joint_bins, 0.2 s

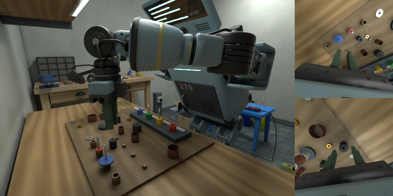R joints 145 43 -119 104 -77 76 82, 518 -240 73, 1 -2 -100, -46 -89 1, 46. L joints 130 18 -91 58 97 -96 -5, 646 150 138, -1 -1 -100, -71 -70 1, 20. Torso joints 350. Base. Camera 780 526 308, -55 -80 -25, -82 57 -3

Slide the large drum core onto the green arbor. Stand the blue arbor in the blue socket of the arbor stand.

128 128 128 128 128 128 128 106 122 117 127 98 123 132 108 46 128 128 128 128
